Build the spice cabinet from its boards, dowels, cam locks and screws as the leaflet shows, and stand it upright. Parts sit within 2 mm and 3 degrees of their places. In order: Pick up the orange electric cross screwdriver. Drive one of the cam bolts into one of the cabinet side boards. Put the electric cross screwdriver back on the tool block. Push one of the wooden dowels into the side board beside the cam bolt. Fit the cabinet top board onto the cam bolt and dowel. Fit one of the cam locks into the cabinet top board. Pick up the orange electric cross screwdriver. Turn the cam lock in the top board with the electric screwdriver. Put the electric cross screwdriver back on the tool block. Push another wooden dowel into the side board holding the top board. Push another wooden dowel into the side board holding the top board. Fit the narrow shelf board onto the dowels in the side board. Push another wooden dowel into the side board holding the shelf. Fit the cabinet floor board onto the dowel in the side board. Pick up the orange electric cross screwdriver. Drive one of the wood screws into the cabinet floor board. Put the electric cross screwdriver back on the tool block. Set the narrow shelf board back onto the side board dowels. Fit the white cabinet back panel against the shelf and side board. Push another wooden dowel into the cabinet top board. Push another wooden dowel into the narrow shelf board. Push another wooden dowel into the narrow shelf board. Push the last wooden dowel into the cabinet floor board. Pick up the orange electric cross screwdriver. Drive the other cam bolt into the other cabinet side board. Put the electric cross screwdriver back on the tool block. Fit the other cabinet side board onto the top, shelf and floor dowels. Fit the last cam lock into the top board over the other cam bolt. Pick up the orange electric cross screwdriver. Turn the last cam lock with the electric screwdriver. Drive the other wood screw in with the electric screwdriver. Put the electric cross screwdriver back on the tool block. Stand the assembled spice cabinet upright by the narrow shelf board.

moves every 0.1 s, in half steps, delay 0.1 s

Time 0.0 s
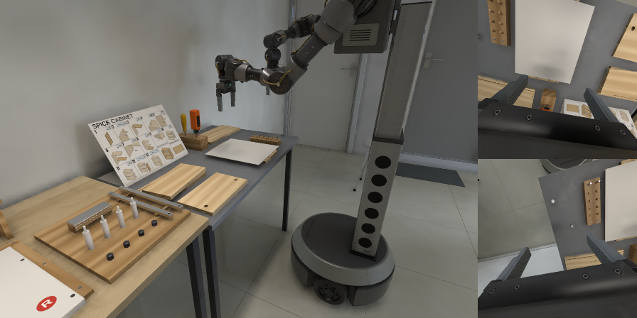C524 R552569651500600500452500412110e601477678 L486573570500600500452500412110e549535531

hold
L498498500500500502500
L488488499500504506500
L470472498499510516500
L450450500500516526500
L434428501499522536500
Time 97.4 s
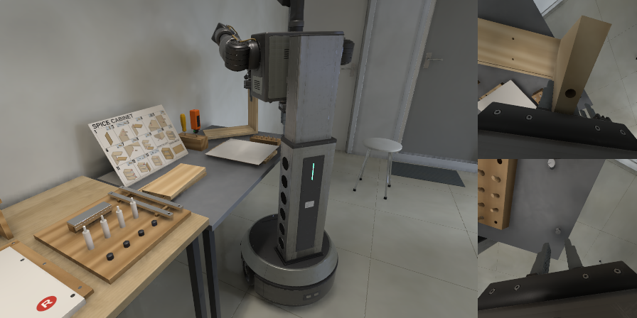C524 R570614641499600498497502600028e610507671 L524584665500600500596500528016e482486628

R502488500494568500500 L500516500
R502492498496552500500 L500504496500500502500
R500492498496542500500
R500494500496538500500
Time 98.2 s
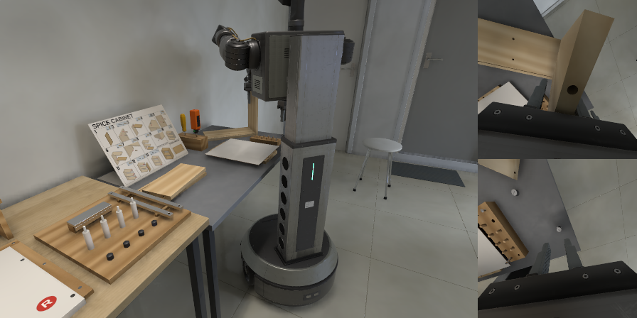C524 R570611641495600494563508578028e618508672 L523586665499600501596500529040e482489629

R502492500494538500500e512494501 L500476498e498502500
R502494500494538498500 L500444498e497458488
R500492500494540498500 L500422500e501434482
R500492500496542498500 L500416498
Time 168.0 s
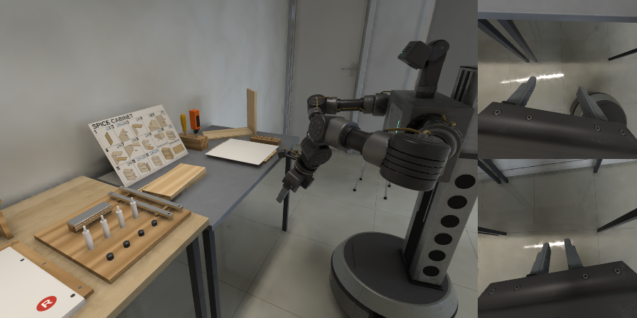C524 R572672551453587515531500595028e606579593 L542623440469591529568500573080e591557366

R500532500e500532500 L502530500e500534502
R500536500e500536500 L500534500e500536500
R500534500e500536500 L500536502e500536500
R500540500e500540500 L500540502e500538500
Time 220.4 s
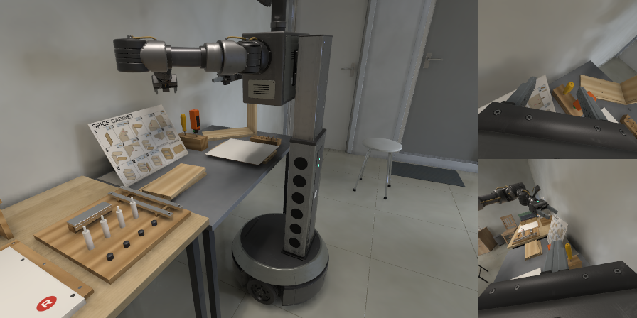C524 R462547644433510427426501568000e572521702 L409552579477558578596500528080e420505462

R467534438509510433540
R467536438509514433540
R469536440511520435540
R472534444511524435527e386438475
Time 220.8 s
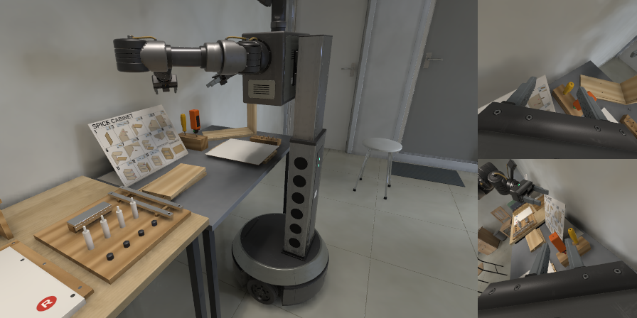C524 R456553633439540432437527573038e558514702 L409552579477558578596500528080e420505462

R472532444513526437500
R472532442515528439500
R472534442518532440500
R472532444520536444500
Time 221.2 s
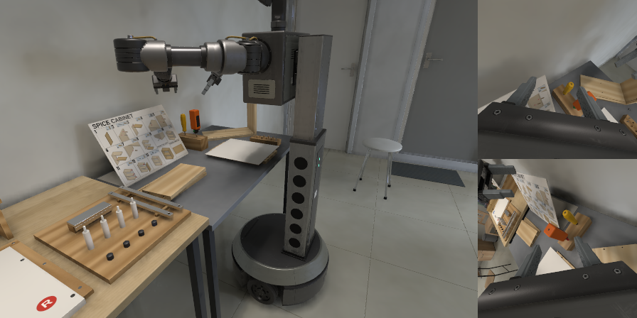C524 R450561621453570447468542585065e533502694 L409552579477558578596500528080e420505462

R474530444522538446500
R476528446524540450500
R476528446526542452500
R474526446529544454500
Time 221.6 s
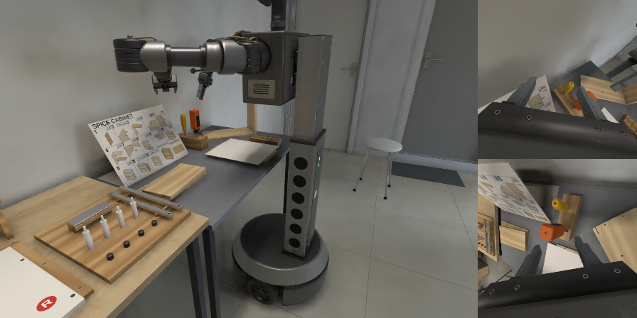C524 R444567610473591469507534594065e506491674 L409552579477558578596500528080e420505462

R474526444533544457500e403472329
R476526448533542463500e422474323
R485524465522528478500e455488379
R495520486
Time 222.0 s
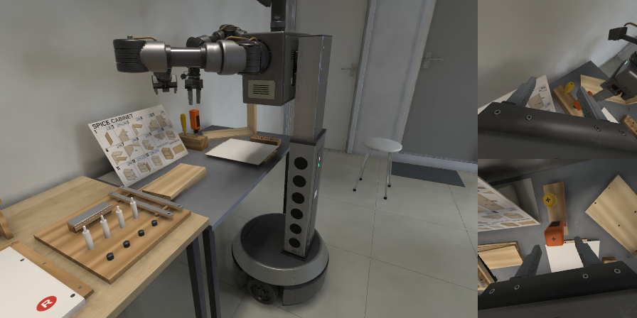C524 R439573599497600495543506590065e486486641 L409552579477558578596500528080e420506462

R502514504
hold
hold
hold
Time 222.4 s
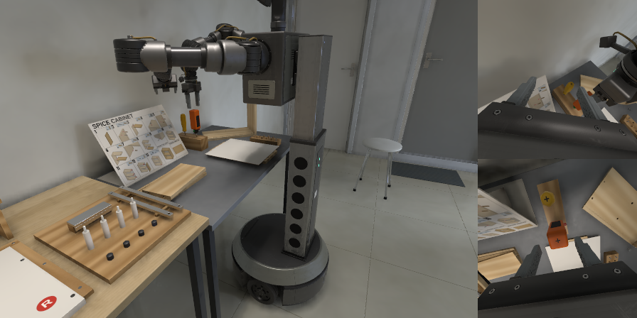C524 R439576598501600498548501588065e484486635 L409552579477558578596500528080e420505462

hold
R500500498 L500500498
R502514502 L502500504
R502542502500500498500 L502500504
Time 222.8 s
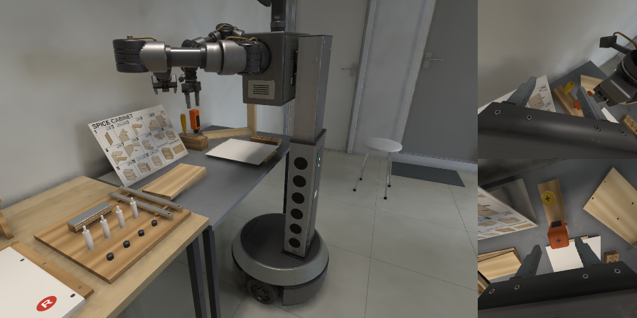C524 R438576597500600499547501588065e484486635 L409552579477558578596500528080e420506462

R500562500
R498568498500498500500 L498500498
R500568500500498500500
R502568502
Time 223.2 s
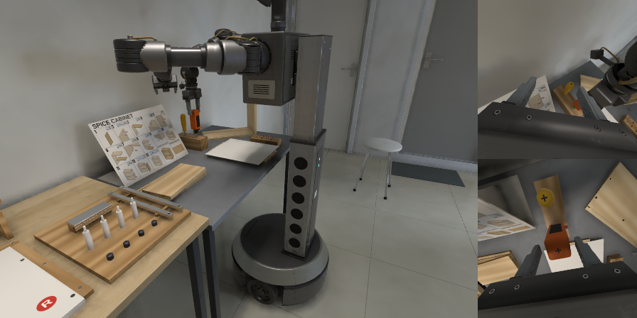C524 R438586597501600498547501588065e482494634 L409552579477558578596500528080e420506462

R500554502
R500526500
hold
hold
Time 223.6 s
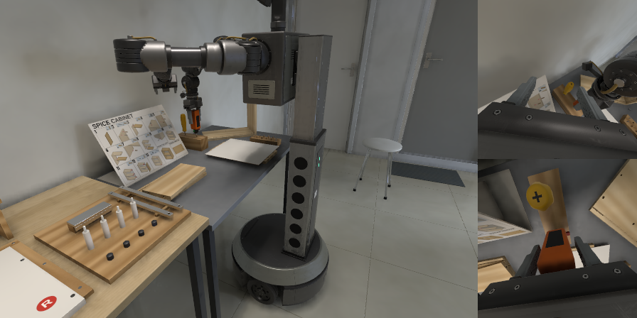C524 R438597597502600498547501589065e481502634 L409552579477558578596500528080e420506462

R502500500500500500460
R500500502500500500460
R500500502500500500460
R500500500500500500460
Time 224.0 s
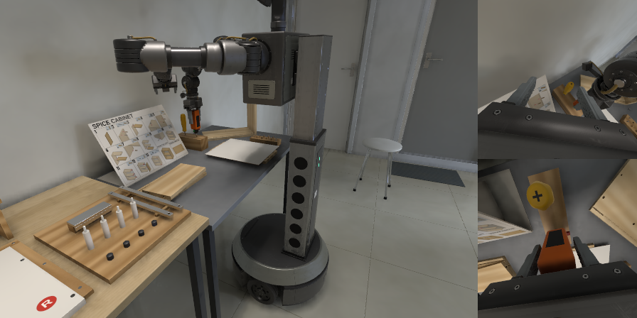C524 R439597597502600498546501589054e481502634 L409552579477558578596500528080e420506462

R500500500500500500460
R502500500500500500490
R502486500500500500490
R500460500500500500490
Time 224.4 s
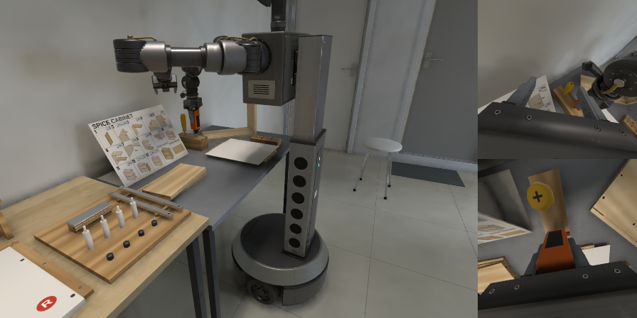C524 R439597597501600498546501589042e481502634 L409552579477558578596500528080e420506462

R500438500
R502430500
R502432500
R500432500
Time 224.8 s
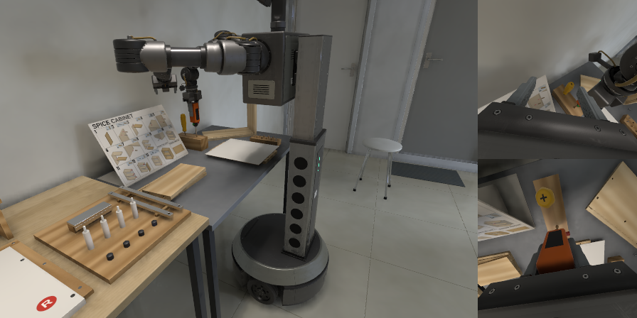C524 R439586597501600498547501588042e482495635 L409552579477558578596500528080e420506462

R500446500
R500472500
Re502490496
R500498500
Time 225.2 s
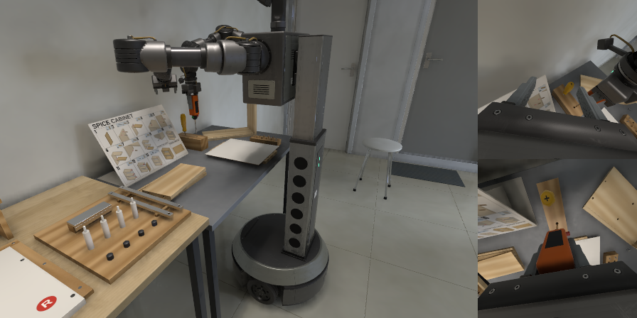C524 R439577597502600498546501589042e483488635 L409552579477558578596500528080e420506462

hold
hold
B500500497
B500500487
B500500472
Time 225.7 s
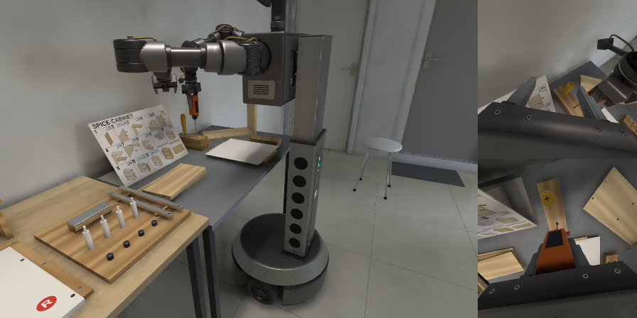C524 R439577597502600498547501588042e484487635 L409552579477558578596500528080e420506463

R502498504 L502500506 B500500457
B500500445
R502498506 B500500435
B500500429
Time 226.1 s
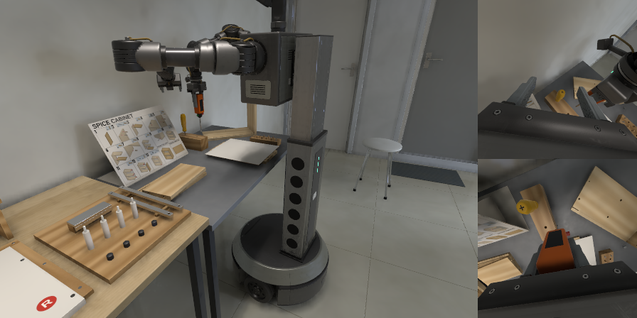C524 R445577610502600498556501583042e495487642 L414552596486558581599500517080e412506479

L502498500 B500500425
L502498500 B500500425
B500500429
B500500435
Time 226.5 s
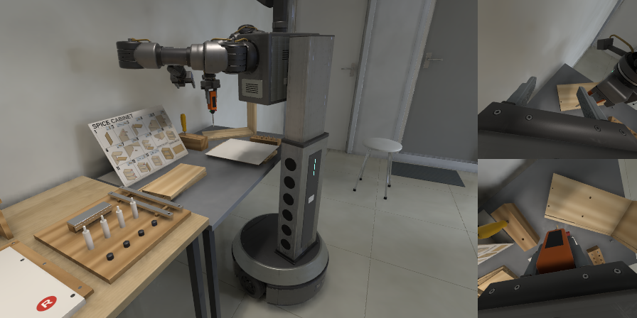C524 R463577633501600498573501569042e517487653 L429552625504558582600500496080e401506512

B500500443
B500500455
B500500469
L498500494 B500500484
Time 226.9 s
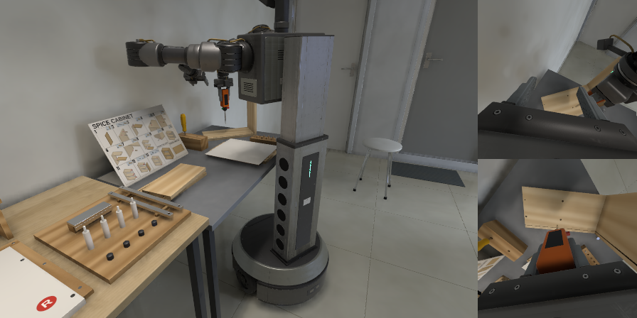C524 R480577647500600498583501555042e537487658 L445552646517558580598500479080e398506538

R498498494 L496500494
hold
hold
R500496502
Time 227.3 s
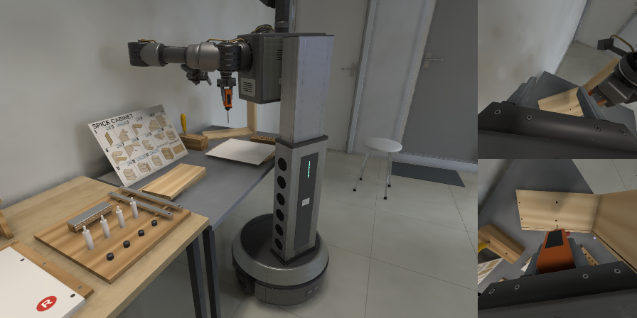C524 R482577649501600498585501553042e540487658 L447552649520558579597500476080e398506542

hold
hold
hold
R500490498500498502500 L500506498498502502500
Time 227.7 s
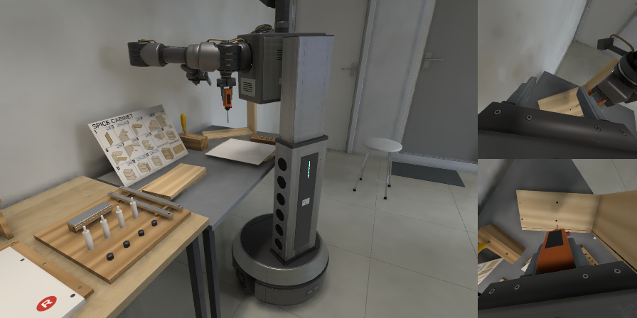C524 R482577649500600498585501553042e540487658 L447552649520558579597500476080e398506542

R502452500499492508500 L494542500489510517500
R504408504495486516500 L488582503478520532500
R506384506496484520500 L486604505471528538500
R508382505496484522500 L486606505469530538500
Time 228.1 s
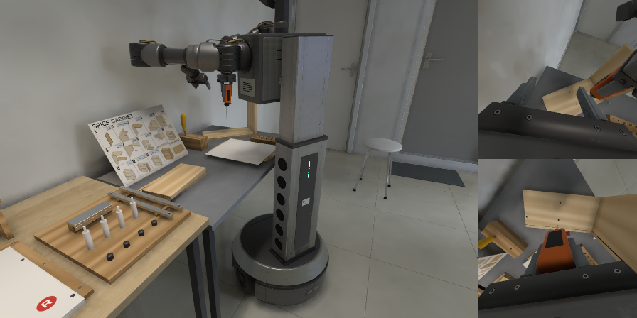C524 R482568649495600497582506557042e545482661 L446560649518565573595509469080e399506546

R506384504496482522500 L484606501469530534500e523504570
R506384502496482520500 L482606499468532532500e528504572
R510386505498482520500 L482604499468534530500e534508580
R521394510498484522500 L484602499468536529500e538514579
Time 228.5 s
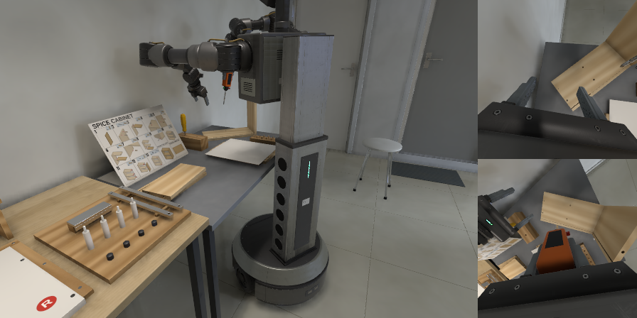C524 R483544650480598492572520567042e559469664 L442583650514584553581522445080e404508561

R548416522498484522500 L484600501468538527500e544516583
R575442534500484522500 L484602501468538525500
R594470545500484522500 L484600501468538523500
R600486547500484524500e646528543 L484600501465540519500
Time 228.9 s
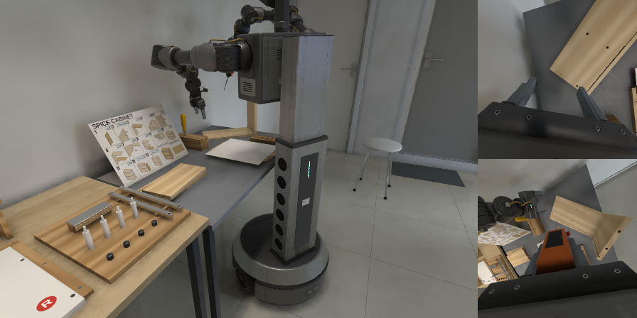C524 R492527654466593489560531574042e578463669 L439604650508595529558519421080e413512578

R600498547502484522500e645536533 L484598501465540515500
R600498547502484524500e646542521 L484594499467538513500
R600496545502484524500e643546509 L490558499479524510500
R602496544504484524500e640550497 L496522498492510505500
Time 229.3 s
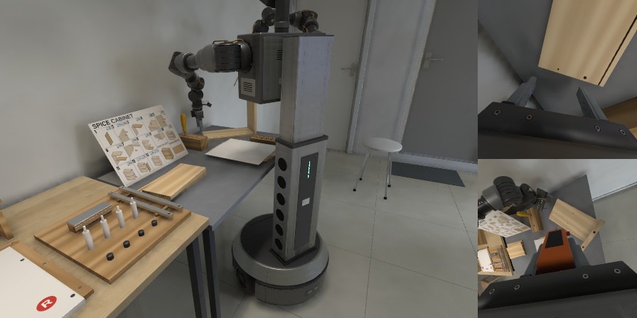C524 R512525664452587485545539581042e609470676 L435625650502600504532503405080e430521596

R600494543504486522500e631552488
R598494543504486522500e625554478
R598494545506486524500e618554469
R598498547506488524500e610556464
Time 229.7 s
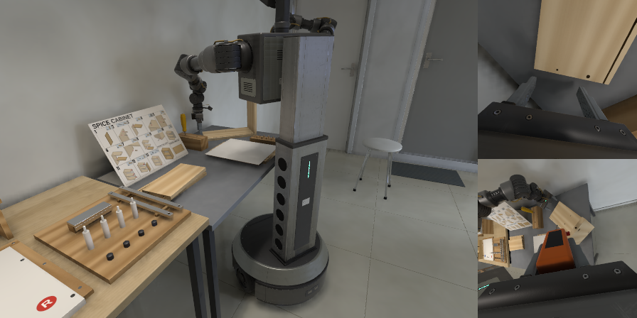C524 R533524673440578481529543586042e637481674 L435628650500600500527500404080e433523598

R598502547506488524500e599552458 L502498502
R594510543506488524500
R575540534508488523500
R554572524508490523500 L498500498
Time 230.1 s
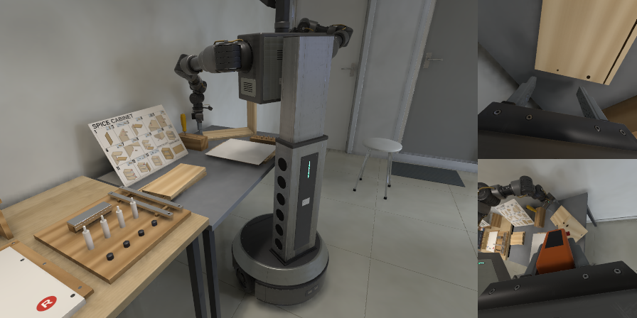C524 R554525683429568478513542590042e658492666 L435627650500600500527500404080e433523598

R531596516508490525500
R519604511508490525500
R510608503508490525500
R504606500508492525500
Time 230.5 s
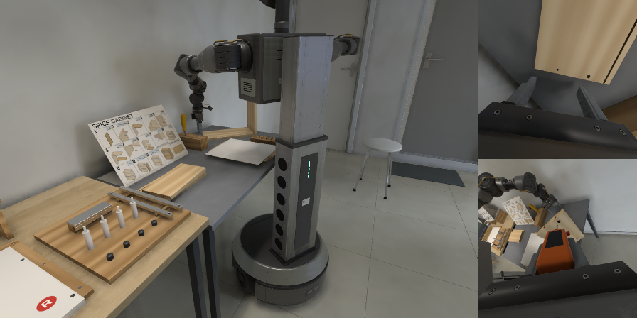C524 R562543687420556476499538592042e667505660 L435628650500600500527500404080e433523598

R502608500510492525500
R502608502510494525500
R502608502510494525500e483538515
R502608500510494525500e472542522
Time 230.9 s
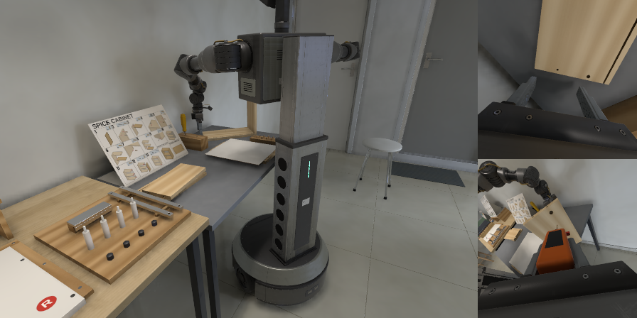C524 R563566687413542474487531594042e668513660 L435627650500600500527500404080e433523598

R500608500510494525500e460552529
R500610500510496525500
R500608502512496525500
R502608500512496525500
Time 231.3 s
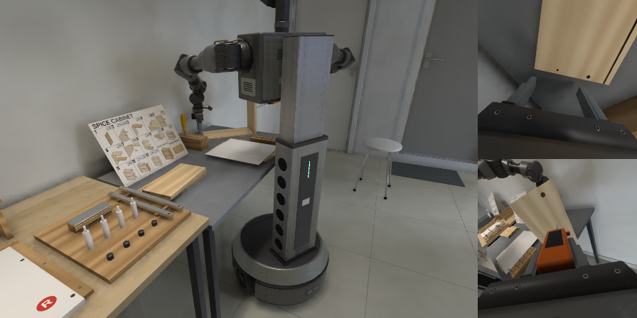C524 R563588688408528473478521595042e661524665 L435628650500600500527500404080e433523598

R502606500512498525500
R500606500510498525500
R498608500510498527500
R496600498510500525500
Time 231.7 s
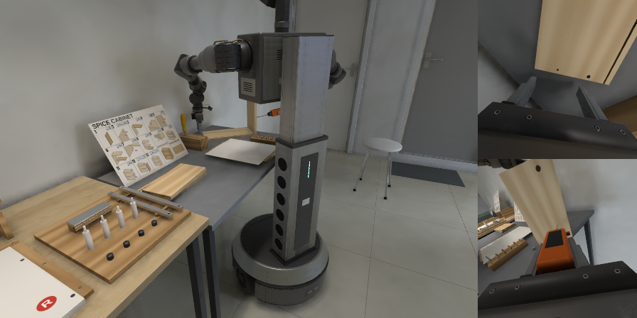C524 R564611689405513473473508596042e650547665 L435628650500600500527500404080e433523598

R485568491505502516500
R473526490
R475500494
hold
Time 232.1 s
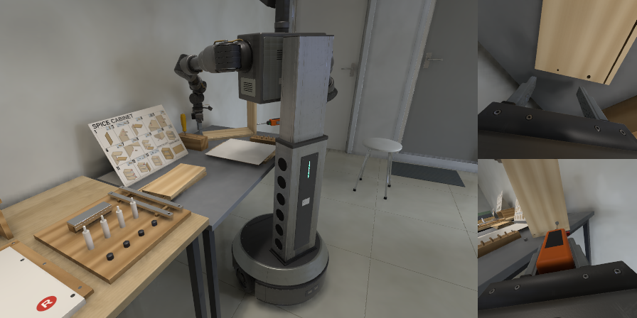C524 R562625688404503473473500596042e639569657 L435628650500600500527500404080e433523598

R498496500
hold
hold
hold
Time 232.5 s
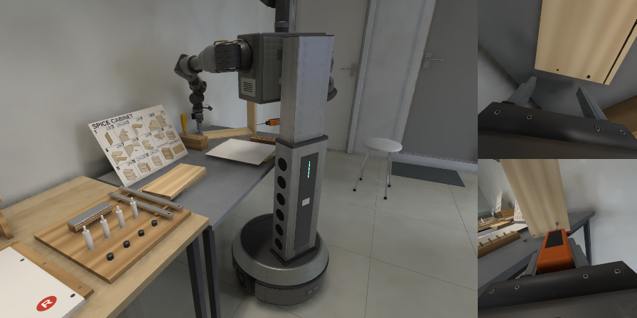C524 R561625687404503473473500596042e638568657 L435628650500600500527500404080e433523598

L504528500
R496498498 L508554501
R488498497 L510546501
R477498494502498502500 L508516503
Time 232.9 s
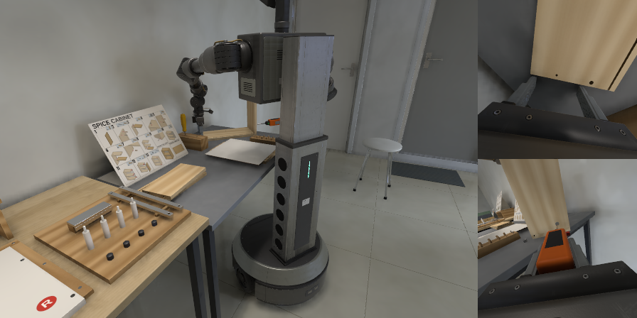C524 R560625687404503473473500596042e638568657 L436634650500600500527500404080e436528599

R475498492 L504500502
R477498492
R481496493
R481496493
